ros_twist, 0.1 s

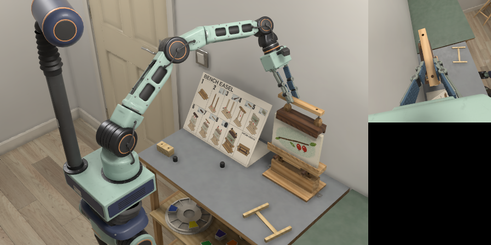R 644 -273 422, 0 -57 -82, -100 0 0, 25. Base. Camera -599 -1084 1350, 53 61 -58, 74 -68 -4

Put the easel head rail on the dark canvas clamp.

twist: {linear: {x: 0.092, y: -0.005, z: -0.013}, angular: {x: 0.00, y: 0.00, z: 0.00}}
gripper: {position: 0.000}
cmd_vel: {linear: {x: 0.000, y: 0.000}, angular: {z: 0.00}}
